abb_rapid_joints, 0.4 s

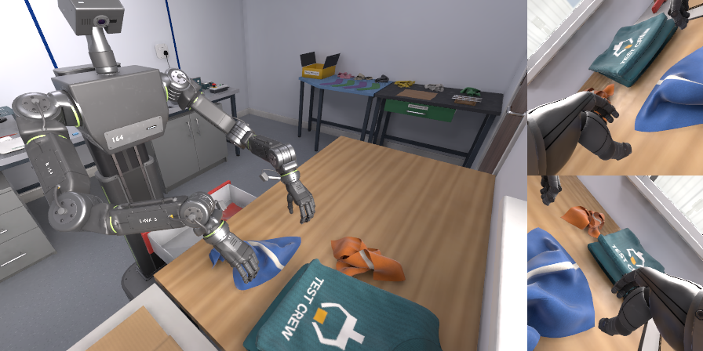R joints 51 14 -52 71 28 -64 29, 645 -49 862, 0 0 -100, 97 26 0, 44, tips 13 11 104, 18 68 105, 3 68 105, -11 68 102, -23 70 92. L joints 42 27 -34 76 36 -64 8, 645 207 862, 0 0 -100, -97 26 0, 44, tips 12 -11 105, 18 -68 105, 3 -68 105, -11 -68 102, -23 -70 91. Torso joints 741. Base. Camera 964 -322 1412, -55 64 -54, 77 64 -3
T_ROB_R: MoveAbsJ [50.9,13.7,-52.5,70.6,28.4,-64.3,28.8], vmax, fine, tool0;
T_ROB_R: g_MoveTo 43.9;
T_ROB_R: Set_thumb [12.6,11.3,104.4];
T_ROB_R: Set_index [17.6,67.7,105.0];
T_ROB_R: Set_middle [3.3,67.8,105.4];
T_ROB_R: Set_ring [-10.9,67.5,101.9];
T_ROB_R: Set_little [-23.3,70.2,92.0];
T_ROB_L: MoveAbsJ [41.6,26.9,-33.7,75.8,36.5,-64.0,7.7], vmax, fine, tool0;
T_ROB_L: g_MoveTo 43.8;
T_ROB_L: Set_thumb [12.3,-11.2,104.5];
T_ROB_L: Set_index [17.7,-67.6,105.1];
T_ROB_L: Set_middle [3.4,-67.7,105.2];
T_ROB_L: Set_ring [-10.8,-68.2,101.8];
T_ROB_L: Set_little [-22.7,-70.0,91.5];
Set_torso [740.7];
Set_base [0.0,0.0,0.0];

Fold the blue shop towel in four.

T_ROB_R: MoveAbsJ [50.9,13.9,-52.4,70.7,28.5,-64.3,28.7], vmax, fine, tool0;
T_ROB_R: Set_thumb [12.7,11.1,104.4];
T_ROB_R: Set_index [17.6,67.9,105.1];
T_ROB_R: Set_middle [3.3,67.3,105.4];
T_ROB_R: Set_little [-23.2,69.7,92.0];
T_ROB_L: MoveAbsJ [41.5,26.9,-33.8,76.3,36.3,-64.3,8.0], vmax, fine, tool0;
T_ROB_L: g_MoveTo 44.0;
T_ROB_L: Set_thumb [12.4,-11.6,104.5];
T_ROB_L: Set_index [17.7,-67.1,105.1];
T_ROB_L: Set_middle [3.4,-67.1,105.1];
T_ROB_L: Set_ring [-10.8,-67.9,101.9];
T_ROB_L: Set_little [-22.8,-69.4,91.4];
Set_base [-0.1,0.1,0.0];
